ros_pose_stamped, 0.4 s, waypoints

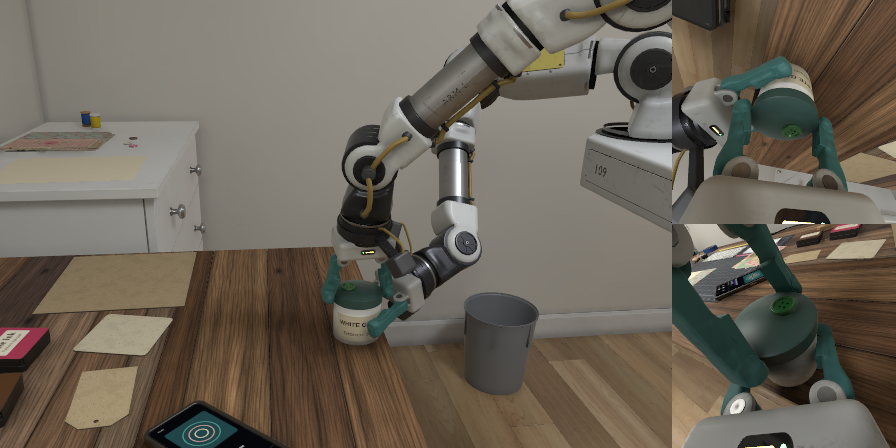R 538 -19 30, 83 48 -27, 50 -86 0, 61. L 540 -17 70, 2 -21 -98, 99 12 0, 66. Camera 658 674 409, -12 -94 -33, -99 12 1
right_pose: {position: {x: 0.5377, y: -0.0189, z: 0.0302}, orientation: {x: -0.768, y: -0.207, z: -0.585, w: 0.158}}
right_gripper: {position: 0.0608}
left_pose: {position: {x: 0.5400, y: -0.0169, z: 0.0696}, orientation: {x: 0.661, y: 0.743, z: -0.072, w: 0.080}}
left_gripper: {position: 0.0656}

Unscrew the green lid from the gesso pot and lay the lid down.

right_pose: {position: {x: 0.5371, y: -0.0189, z: 0.0283}, orientation: {x: -0.771, y: -0.207, z: -0.582, w: 0.156}}
right_gripper: {position: 0.0516}
left_pose: {position: {x: 0.5401, y: -0.0175, z: 0.0758}, orientation: {x: 0.548, y: 0.830, z: -0.060, w: 0.089}}
left_gripper: {position: 0.0562}
